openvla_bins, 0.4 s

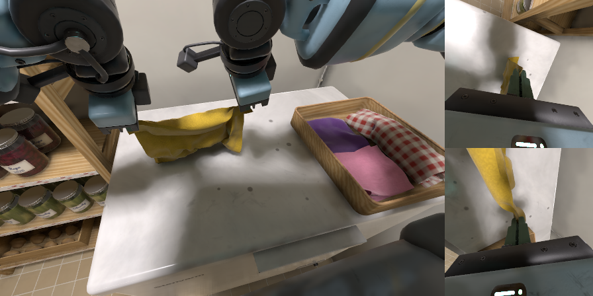R 47 -94 381, 11 28 95, -23 -92 30, 2. L -172 -47 341, -21 35 91, -24 -92 30, 2. Base. Camera 390, 0 -67 -74

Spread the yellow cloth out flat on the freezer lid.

135 162 128 113 126 128 2 134 162 128 116 132 124 0 128 128 128
